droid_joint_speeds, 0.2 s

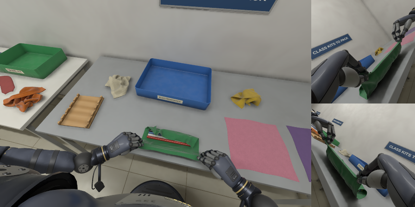R joints -41 60 -20 126 25 21 2, 298 -154 79, 50 53 -69, 47 50 73, 0, tips 16 42 126, 24 52 126, 4 47 126, -13 47 122, -27 49 109. L joints 18 72 -86 126 -111 -33 146, 309 116 83, 45 -57 -68, -42 54 -73, 0, tips 14 -40 125, 20 -51 126, 4 -49 125, -12 -47 122, -28 -49 110. Torso joints 787. Base. Head 10 52. Camera 124 13 641, 60 11 -79, 17 -98 0

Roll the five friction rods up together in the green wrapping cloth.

[0.07, 0.07, 0.28, 0.37, 0.22, -0.88, 0.06, 1.00, 0.000, 0.000, 0.000, 0.000, 0.000, 0.000, 0.000, 0.000, 0.000, 0.000, 0.000, 0.000, 0.000, 0.000, 0.000, 0.07, 0.10, 0.37, 0.35, 1.35, 0.67, -1.00, 1.00, 0.000, 0.000, 0.000, 0.000, 0.000, 0.000, 0.000, 0.000, 0.000, 0.000, 0.000, 0.000, 0.000, 0.000, 0.000, 0.000, 0.000, 0.000, 0.00, 0.00, 0.00]
